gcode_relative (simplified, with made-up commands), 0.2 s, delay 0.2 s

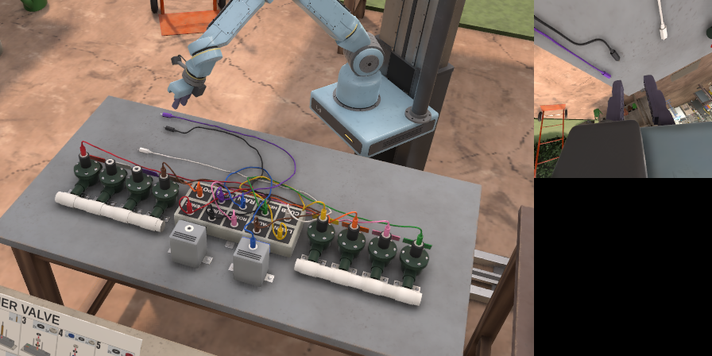R 676 -86 138, 32 -20 -92, 90 37 23, 27. Base. Camera 1264 1303 1268, -39 -60 -69, -85 52 3

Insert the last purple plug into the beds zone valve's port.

G91 G1 X-10.4 Y-24.2 Z-16.5 A-7.8 B-0.5 C4.1 S26.6
